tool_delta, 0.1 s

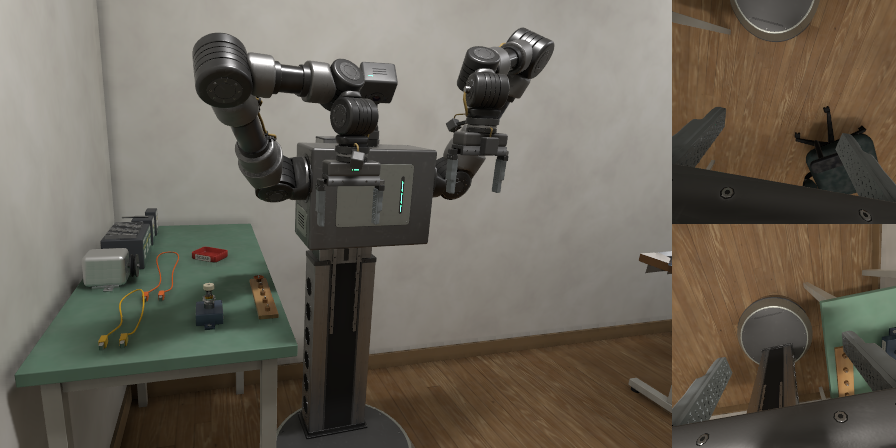R 36 215 889, 0 100 0, -95 0 -30, 110. L 318 150 974, 0 100 0, 95 0 31, 110. Base. Camera 1362, 1 25 97, 100 -5 0

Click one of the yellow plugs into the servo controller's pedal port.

R498500499500500500500 L502500499500500500500 B499500489
